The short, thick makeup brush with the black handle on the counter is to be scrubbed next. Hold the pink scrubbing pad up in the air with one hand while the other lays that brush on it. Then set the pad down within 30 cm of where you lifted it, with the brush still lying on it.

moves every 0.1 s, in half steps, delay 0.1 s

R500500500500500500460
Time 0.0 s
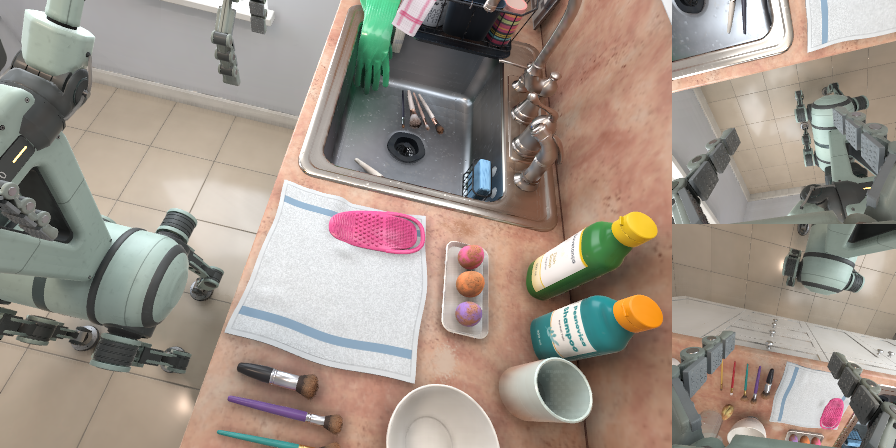C562 R435590269500600500520500598116e369557224 L478596368500600500481500402116e419561424

R500500500500502500460 L500502500497502497500
R503500500500506497460 L499506502492504494500
R511500499498518493500 L499516507477512484500
R520500498497532487460 L500530510460522470500
R527500499498544483460e489498501 L499542517450528459500
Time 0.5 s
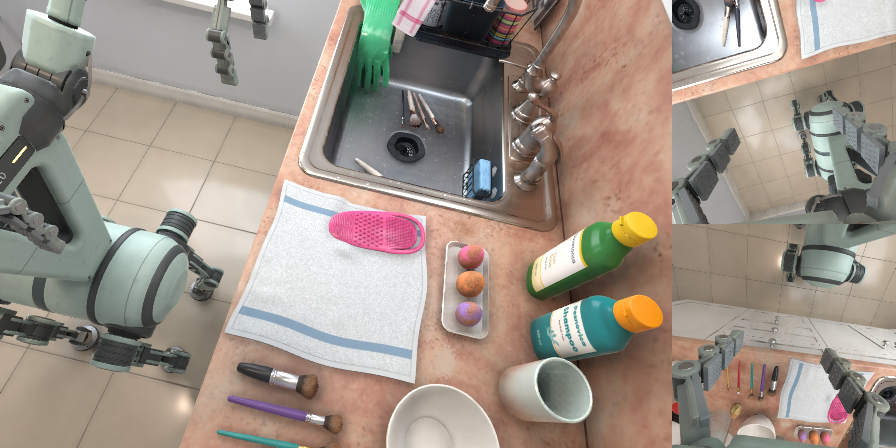C562 R437590269505600499533499594087e367556225 L478599369512598483471487405116e415570438

R532502495501552480460e495504493 L498546519450530454500e453644630
R538506492502552478461e502508488 L497548516454532452500
R536510494505550478500e502508488 L496546515460528451500
R535512495506548479500e500508490 L496544515464524452500
R538516492508548478500e504512485 L495544516470522452500
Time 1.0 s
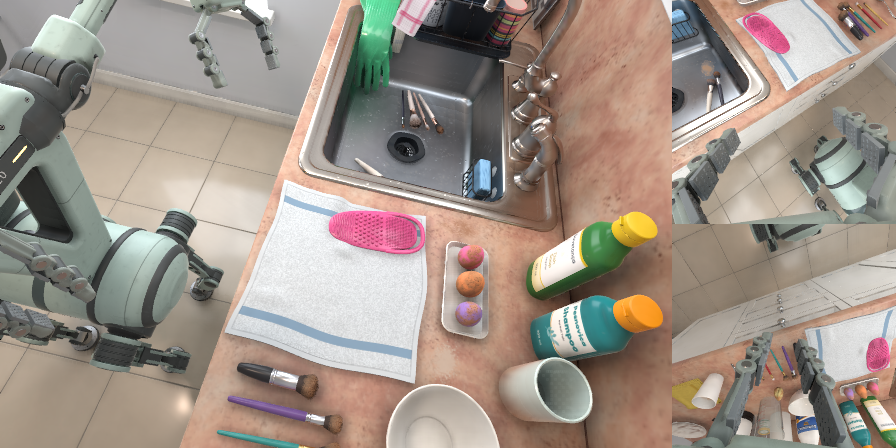C562 R446592268521598495569488571033e367558223 L477611374539572442439473425116e407606462

R543524491510556475500e511518478 L496552520478522451500
R542524493513554475500e505514484 L498550519487520456500e485688475
R525514497508530484500 L498530512495512475500e504618470
L497508503e525552476
L498502499e530526483
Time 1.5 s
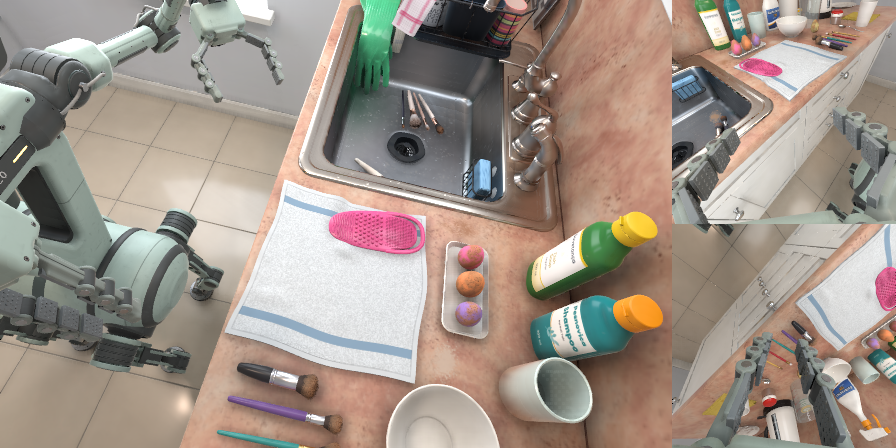C562 R455596266536593492587469538033e368560220 L476621378549546426421489440116e405658460

Le532526480
Le536530475
Le538530472
Le541532469
Le542532465
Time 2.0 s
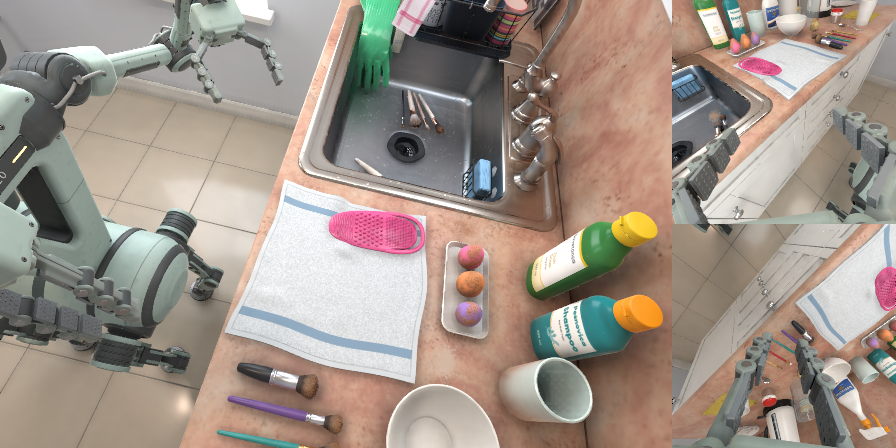C562 R455596266536593492587469538033e368561220 L476622378549546426421488440116e415667453

Le544530461
Le550528455
R503502500501504498500 L503502500500500500484e545526454
R519512495509526489500e499502494 L507516498505502494500e524526465
R539526493517550476500e506512487 L514532496513504490500e502522481
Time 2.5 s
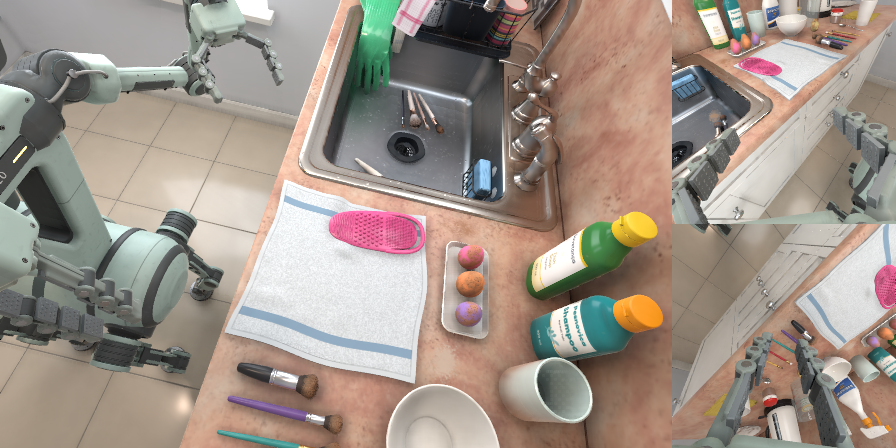C562 R456597266539592491589465530033e368561220 L477623377550546427420491440114e426675442

R550534492523560469500e502510488 L528530479515498497500
R552532491527560468500 L545516457513488506500
R549530491531558466500e500508490 L558504442511478514500
R549530491535556464500e508514484 L566500432510472519500e567412500
R552534491536554465500e508508491 L572500427512470517500e590424465
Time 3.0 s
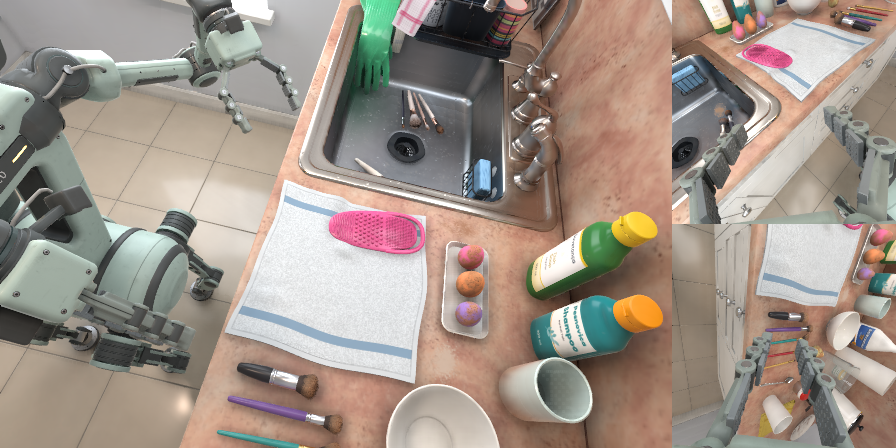C562 R470606264559579486573440469033e369563217 L490628365554560440429493429100e435662443

R550534492538552466500e519512490 L572498427510468516500e597440435
R549532494541550472500e527514489 L572498427509466515500e589442426
R549532491545550477500e534516489 L572498425508466512500e578438424
R549532491546548481500e543520489 L572498425508464509500e567436421
R548534492548548485500e545518493 L574498426506464508500e560434417
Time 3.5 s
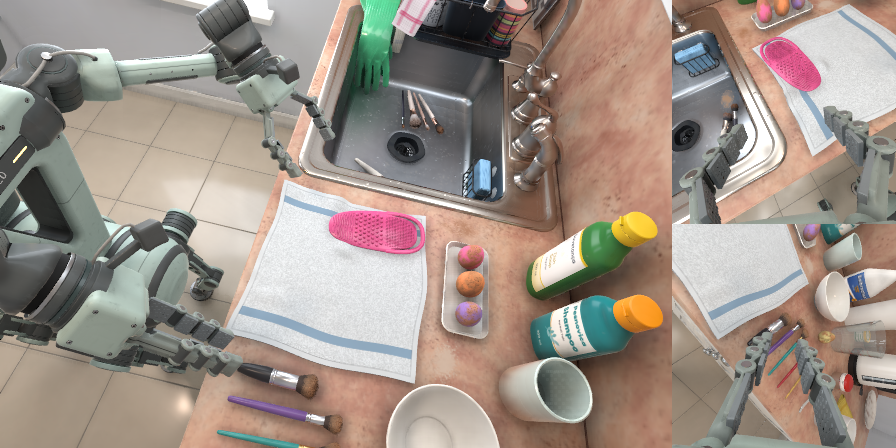C562 R484615261570570484531450419033e378567215 L510628345559573466456493410100e459644423

R545534493549548488500e549526488 L574498426506464505500e550434414
R543532494549548488500e544526490 L572498427507464504500e541434412
R535530492546546488500e531516494 L564498434507466501500e531446412
R522526495540540489500 L555496442504472498500
R511522499530530491500 L541496459501480498500
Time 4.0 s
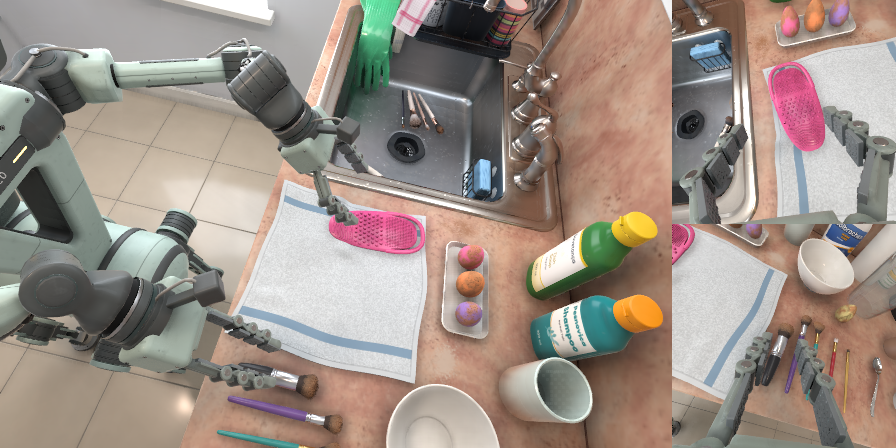C562 R494624260570570484487490401033e388571214 L528627326563577491487499401100e470629399

R504516501519520495500 L526498475501486498500
R502508501510510498500 L513498487
R500504500504502498500 L504500495
hold
hold
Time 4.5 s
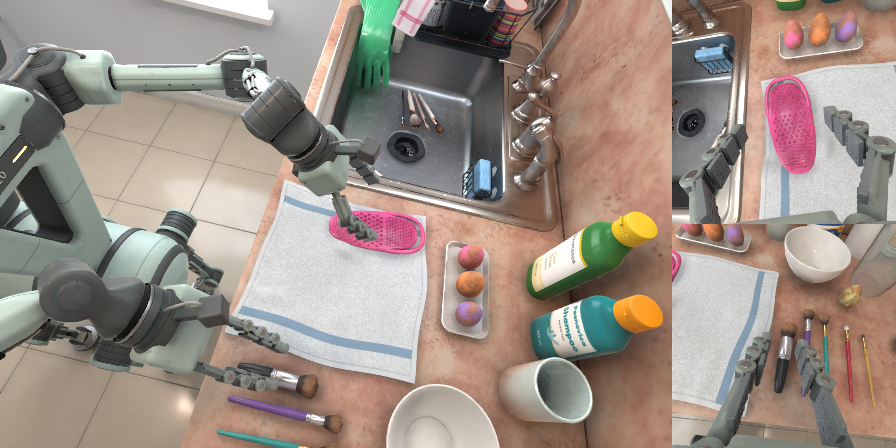C562 R495627260570569484478500402033e389572213 L532627323564577495493500400100e471627393

hold
R501502498 L503502500
R502506494 L505508497
R506516489500502500500 L511518493
R507528488 L512528492500498500500
R508538491 L511538493
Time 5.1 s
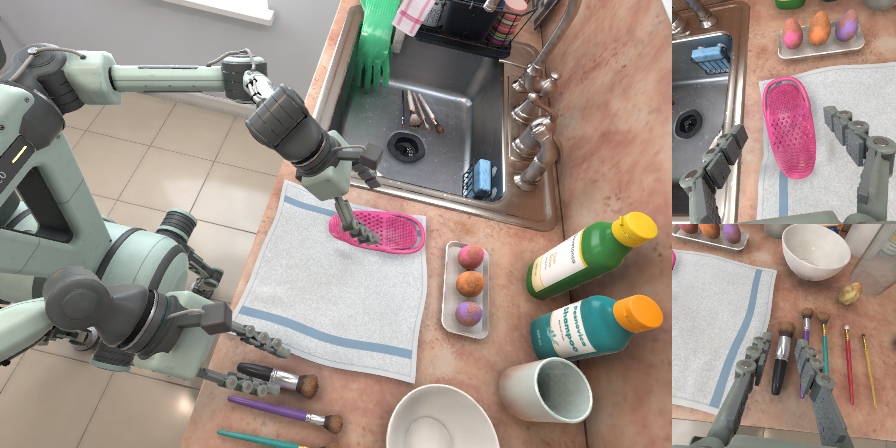C562 R496629258570569484477500403033e389573213 L534630322564577495493500400100e471628393

R504544495 L507542495
R501540498 L501540498
R500532500 L500532500
R500520500500502500500 L500520500
R500510500500502500466 L500510500500500500460
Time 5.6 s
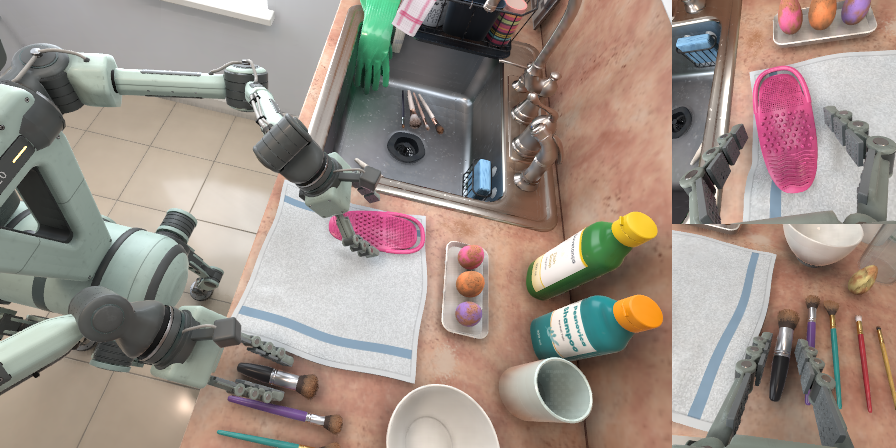C562 R497640257570569483477500403033e393575212 L535640321564577496494500400100e471635394

R500504500 L500504500500500500460
L500502500500500500460
R498502499
L500502500500500500460
R500500500 L500500500500500500460
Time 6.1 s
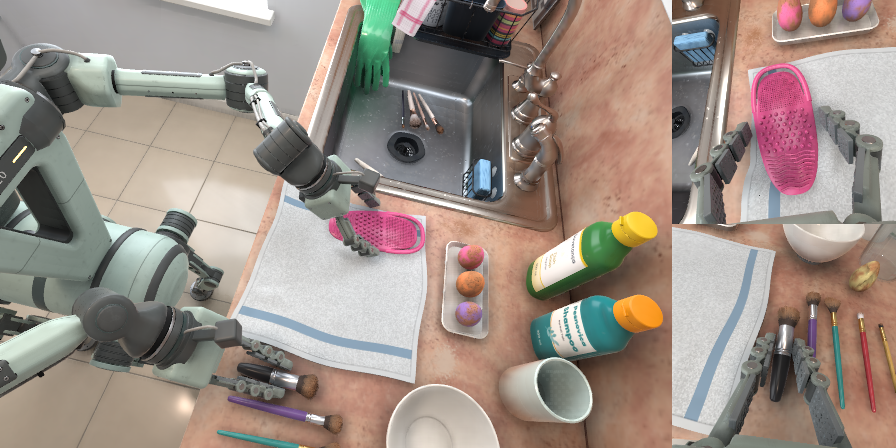C562 R497640257570569483476500403020e393575212 L535641321564577496494500400078e470635394

L500500500500500500460
L500500500500500500490
L500500500500500500490
L500500500500500500490
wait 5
R500496500 L500496500
R500488500 L500490500
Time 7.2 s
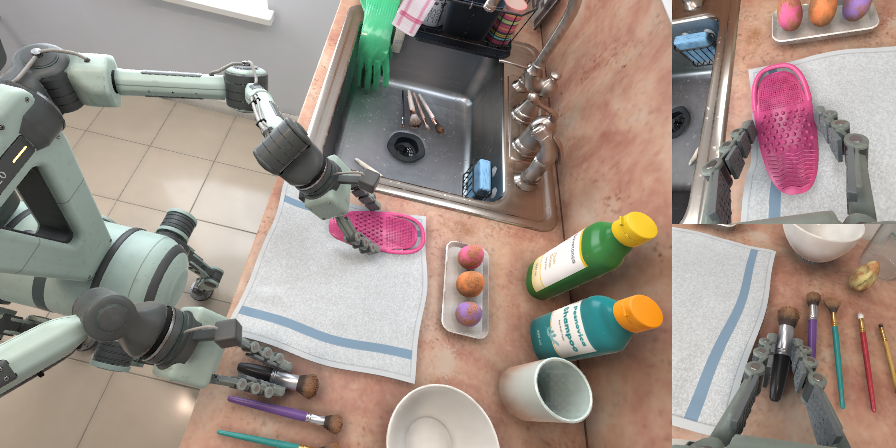C562 R497640257570569483476500403020e393575212 L535641321564577496494500400078e470635394

R500468500 L500476500
R500446500500498500500e484492500 L498460499500502500500
R499426504500494500500e480492499 L495446496500506500500
R499416507500490500500e477490499 L491438492500512500500
R500410510500484500500e477494497 L483434486500524500500
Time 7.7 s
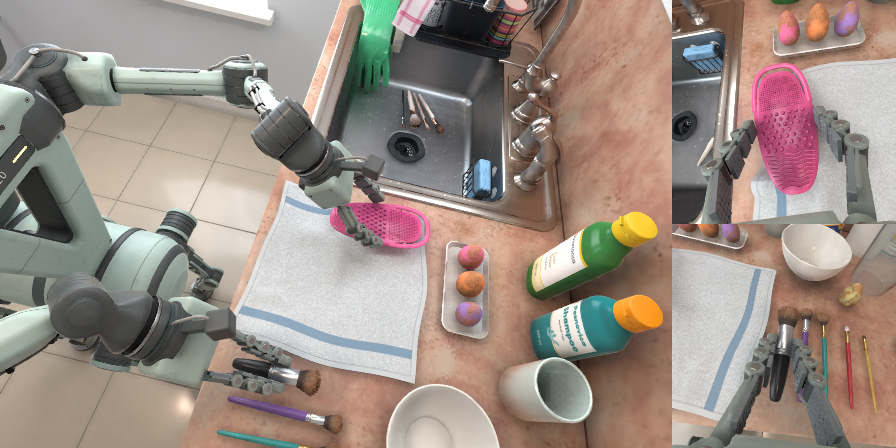C562 R497624258570570486481500402020e388573212 L534629320564577493489500401078e471628392

R500412516500476500500e478500492 L474440481498534499500
R499424520500468500500e485508487 L468456476498540499500
R499440523498464499500e490514484 L466472472500546500500
R499462523500464497500e495522481 L464486471500550500500
R499482523501464498500 L463496472500550500500
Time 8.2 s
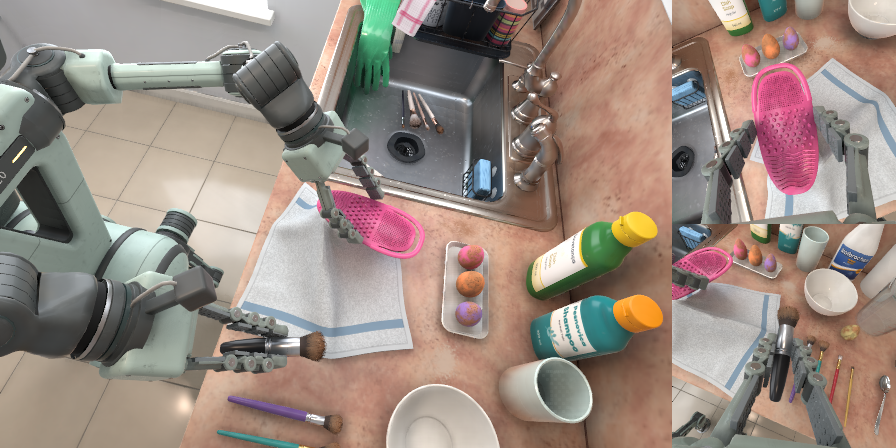C562 R496606263572569507510500400020e385575209 L525619313556576468451500413078e471626395

R498494524500462500500 L464498471500550500500
R497498523500462500500 L463500470500550500500e500510510
R497502523500462500500 L462500471500548500500
R498500524500462500500 L463500472500548500500
R498500524500462500500 L462500471500550503500
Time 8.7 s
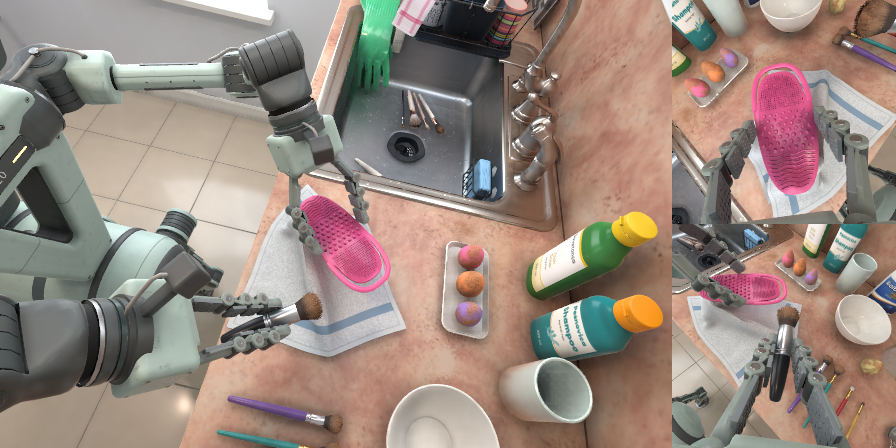C562 R495605270564570532545500411020e387582205 L515618305536576446416501446078e470629396

R497500523500462500500 L460500473500550503500
R497500523500462500500 L460500473500550500500
R497500523500464500500e529526496 L462500474500548500500
R497500523500464500500 L463500472500548500500
R497502523503462500500 L463500472500548500500
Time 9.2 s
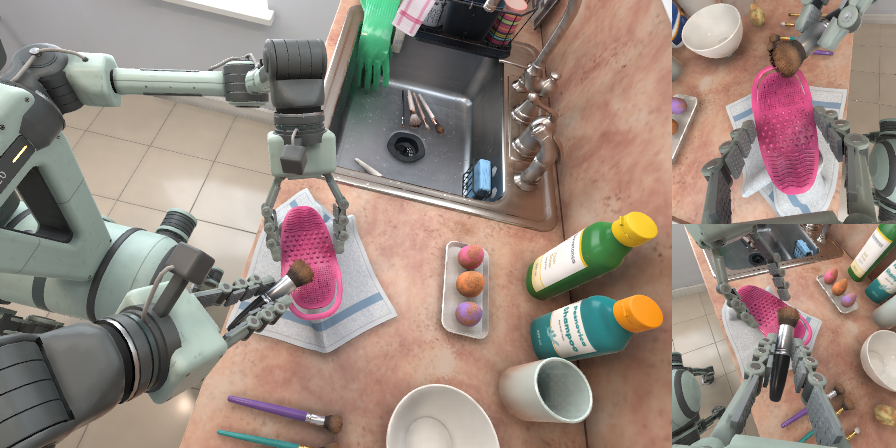C562 R494605276549570552573500432020e394588204 L504618297506577436400500490077e471631390

R497500523503462500500 L463500475500548500500
R497502523500462500500 L467500478500544500500
R497506523500464500500e529496518 L474500481500534500500
R496510520500468500500 L480498486500524500500
R497514516500474500500 L488498493500512500500
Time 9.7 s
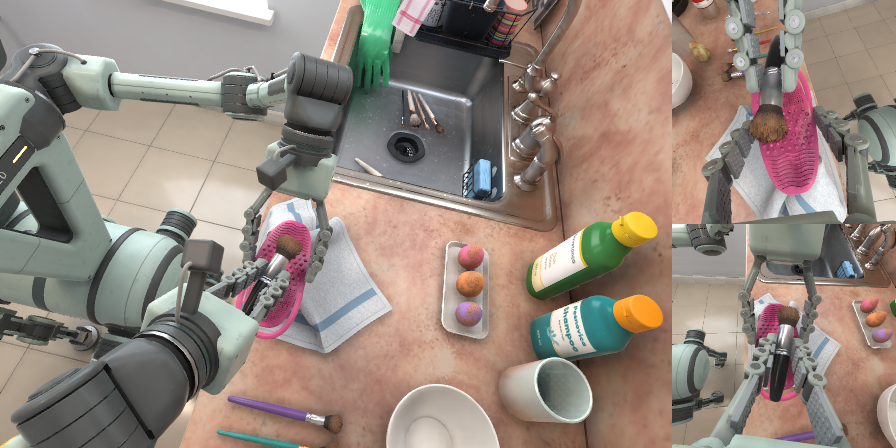C562 R493606283528569567592500461020e403590207 L496618292482577438404500527077e472629381

R498518512500482500500e516502508 L495500496500504500500
R498514506500490500500e505496504 L500502500500502500500
R497508503498496499500e497492503
R499506502
L500498500
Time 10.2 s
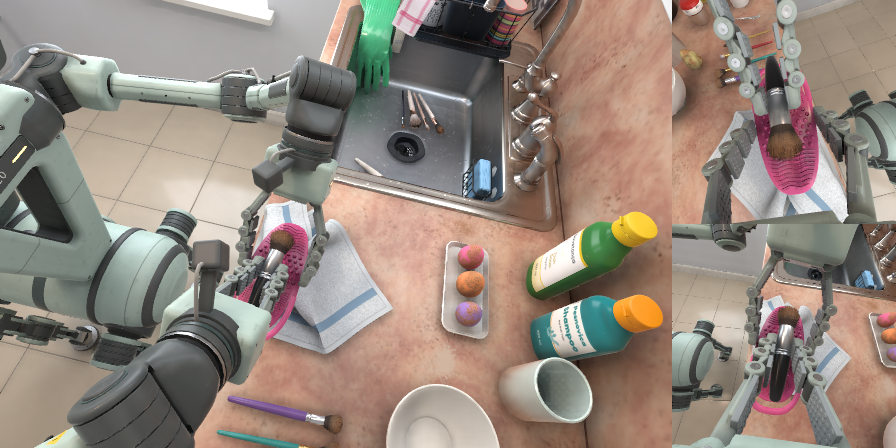C562 R493610284522570568595500470020e405590209 L495619291481577439404500529077e472629380

hold
hold
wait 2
R500498500
R501496498 L500500503
R501494496500502500500 L502500507
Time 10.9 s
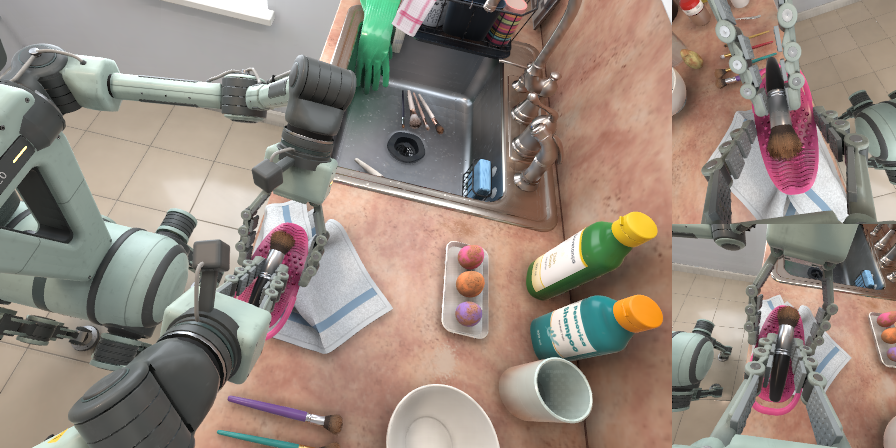C562 R493609284522570568595500470020e405589209 L495618291481577439404500529077e472629380

R501492493500506500500 L503500513
R501492486500516500500 L504500517
R503494477500526500500 L506500518
R504496470500540500500 L506500518e499494517
R504498467500550500500 L506500521e501490524
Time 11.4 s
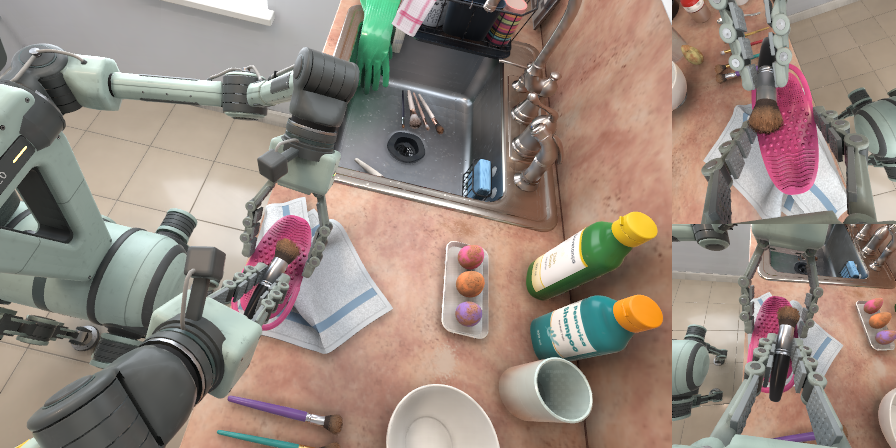C562 R494608279535570563587500451020e398587206 L497619296481577439404500529077e472629384

R504498467500556500500 L506498521e501492524
R505500465500560500500 L506498518e499492520
R506500464500560500500 L506500518e500496518
R505500465500560500500 L506500518
R505500465499560502500e467450527 L504500514
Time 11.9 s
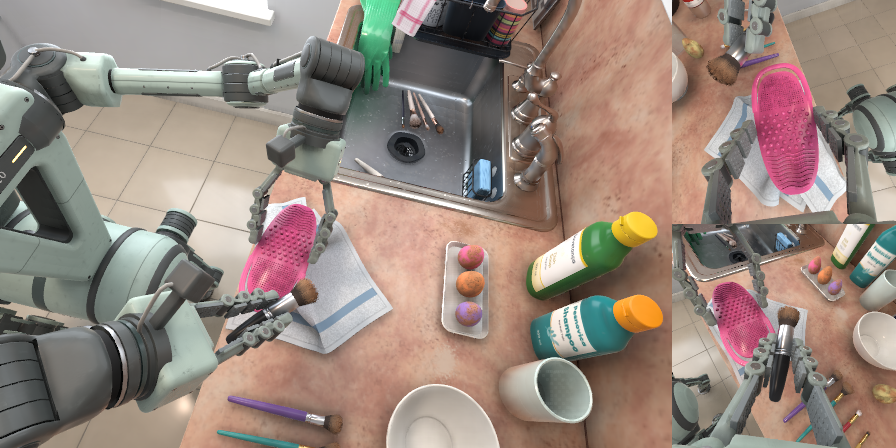C562 R496608271561569538553500415020e386581205 L498618300481577439404500529077e471628389

R504500464499560502500 L502500510
R504506464500560500500
R502514466500560500500e500460538
R503528468499554502500e520486519
R503542471500546500500e532502508
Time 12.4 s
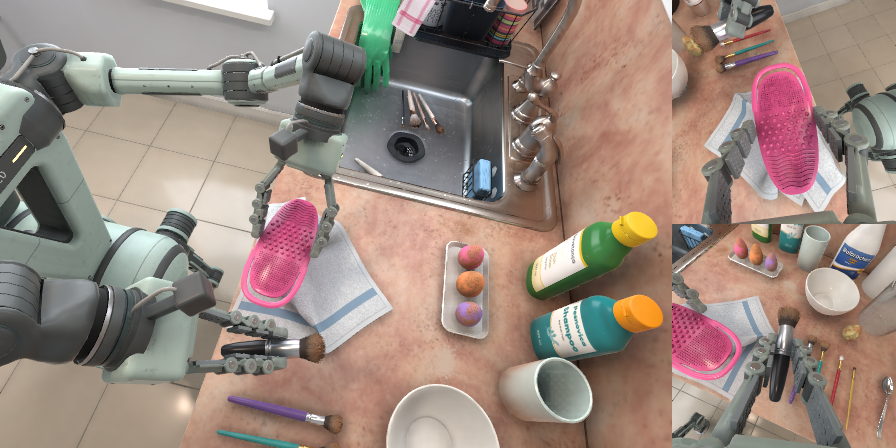C562 R496611260572569496495500400020e382567215 L499618302481577439404500529077e471628390

R502556481500534500500e535516495
R500564490500520500500e535530485
R501570493502510501500e528528484
R500572497e520520488
R499568502e516516493
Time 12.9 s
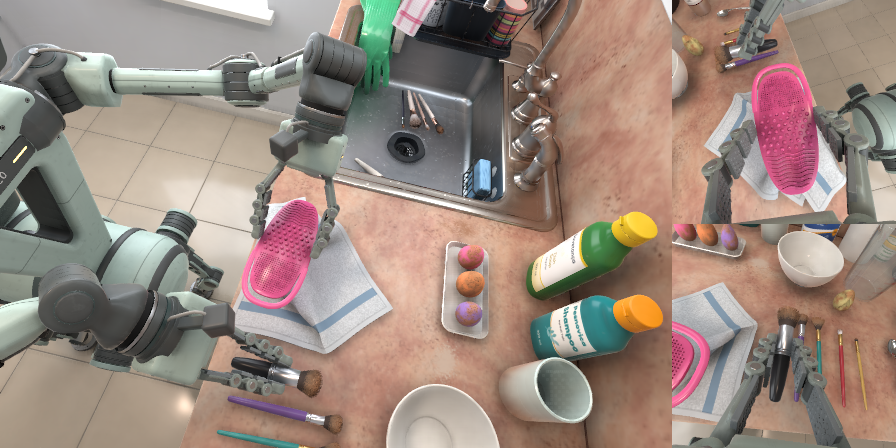C562 R497629257570570483477500403020e390573213 L499618302481577439404500529077e471628390

R499560502e515514494
R498546499
R498532499
R500518500
R500508500500500500514
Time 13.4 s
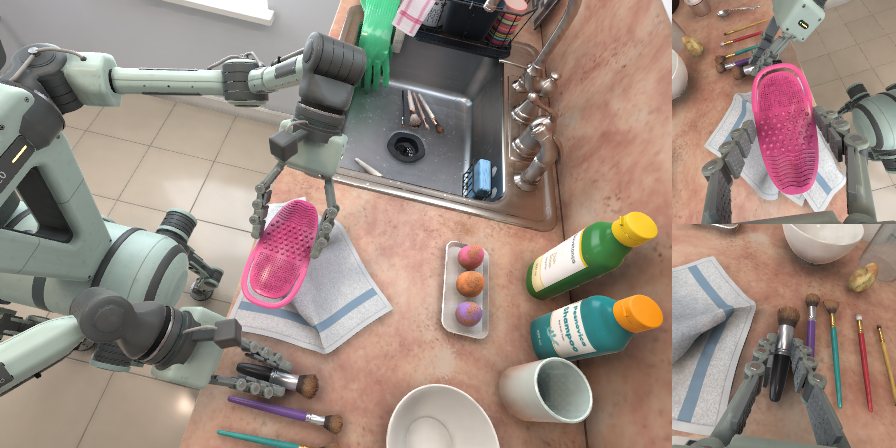C562 R497640257570570483477500403020e393575212 L499619302481577439404500529077e471628390

hold
hold
hold
hold
hold
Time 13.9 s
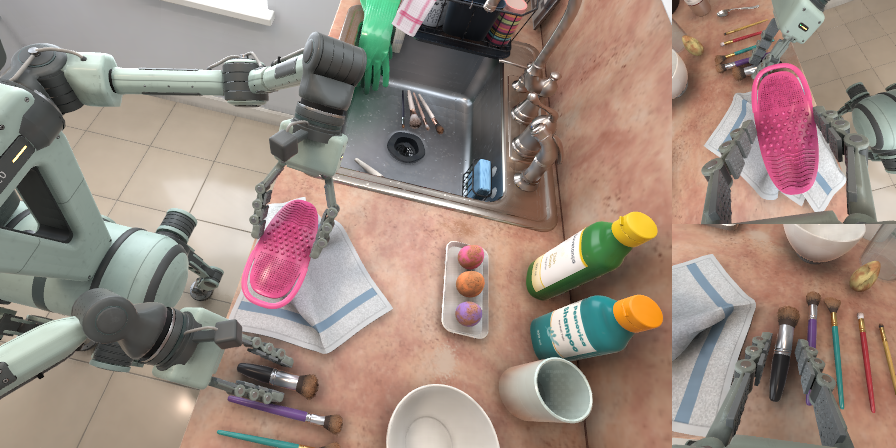C562 R497640257570570483477500403034e393576212 L499619302481577439404500529077e471628390

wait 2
R500496500 L500500503
R500490500 L502498510500498500500
R500476500 L504498527500492500500
R499460502 L506500543500484500500
R496448502500498500500 L508500563500478500500
R490446500500494500500 L509498580500474500500
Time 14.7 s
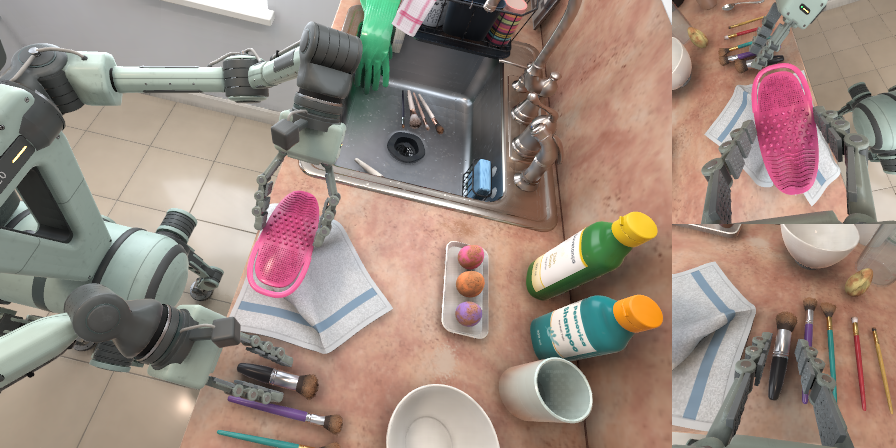C562 R496634257570570484477500403034e390573212 L500618309487577437402500521077e470631399

R471458497501484498500 L512498590500470500500
R451470494504474498500e435544447 L514498594502468501500e473508584
R434484490505466497500 L514498594502468501500
R428494490505462494500 L512498587502470501500
R453500495504474495500e437546466 L505500553500482500500
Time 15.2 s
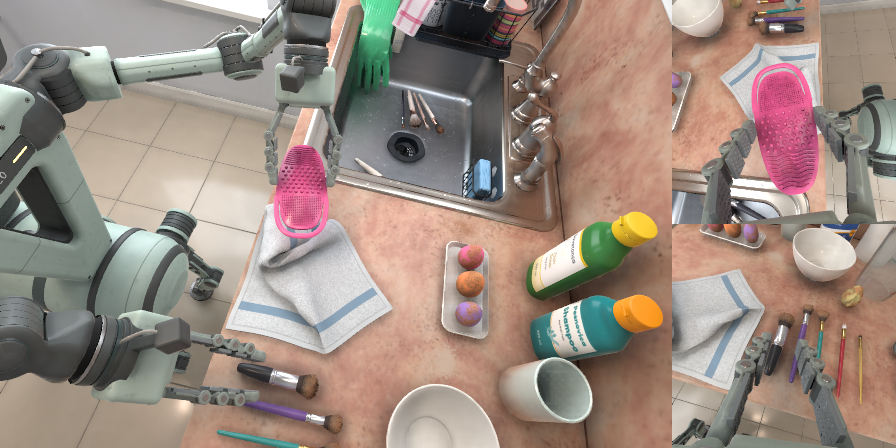C562 R484625255573568502499503400034e371587198 L503618335506577436400500491077e462634421

Re467484506 L503500518
Re481452526
R500502500e482446532
Re481446536
Re481444542
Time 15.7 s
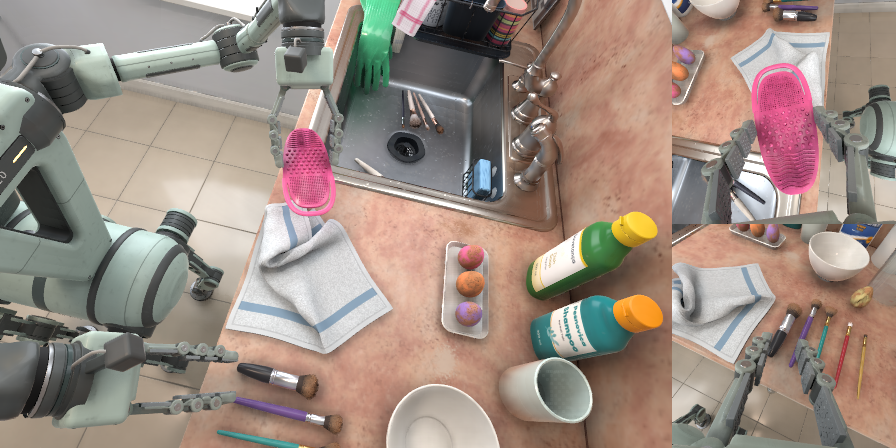C562 R480625255574567508507504400034e365580202 L504618339509577436401500486077e461634422

R500500500499500502500e482444544
Re484444549
R496498499500498500516e480456543 L500498503500498500500
R469498493502484494500e453522485 L505498535500488500500
R436498489503470490500 L510498570500476500500
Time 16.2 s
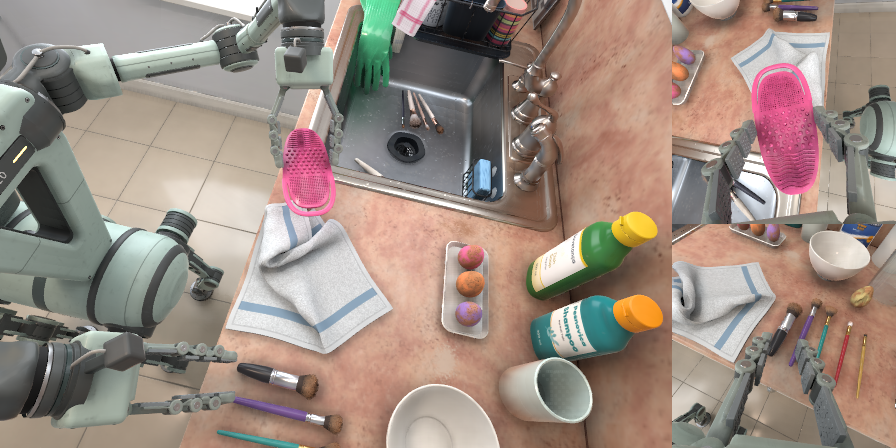C562 R479625255574567510509504401034e356569211 L504618340510577437401500484077e460634424

R431500490505468488500e425628418 L507496573500474500500
R447502495503472490500e442610445 L507500560500480500500
R457502496500476490500e456604459 L508502553502484501500
R457500496500480490500e460602467 L506500549502484501500
R458500497502480491500e463580482 L506498546500484500500
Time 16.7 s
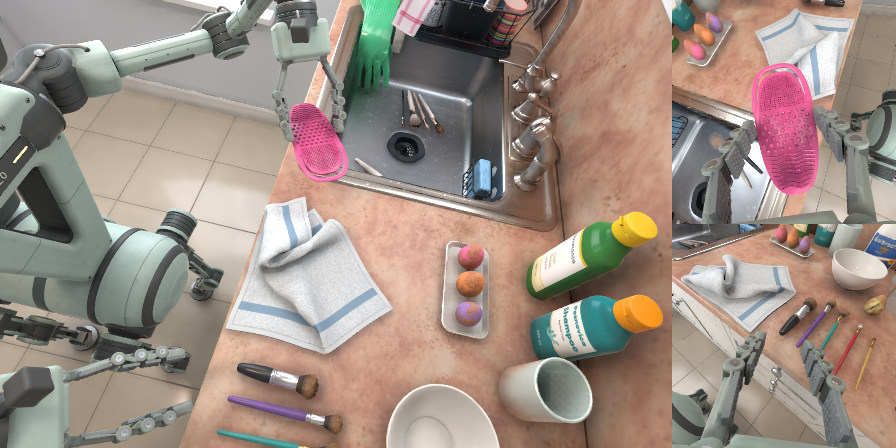C562 R464625252576557532536505407050e340601195 L506618358523577440407500464077e452635436

R462500500500482490500e456548500 L506500546500484500500
R463500501500482490500e451522512 L507500545500484500500
R465498502499484492500 L506498543500484500500
R477490512499486494500 L506498546502484501500
R490484528498488499500e516524487 L506500546502486501500
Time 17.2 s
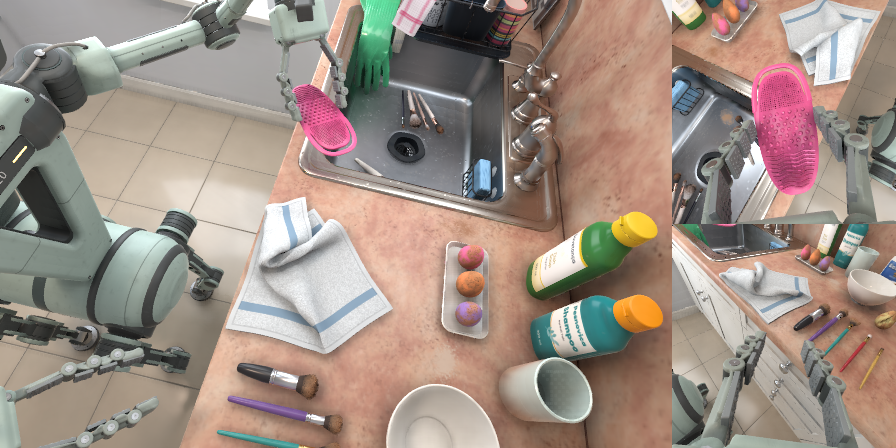C562 R454624253574549545551501414050e329609197 L508617371532576444413500450077e445634443

R503484531e547534477 L506500528500490500500
R512488530496498505500e571548467 L502500510
R516492528498500506500e599576462 L500500503
R518490525498502506500e628608467 L500500503
R519486524499502504500e643604483
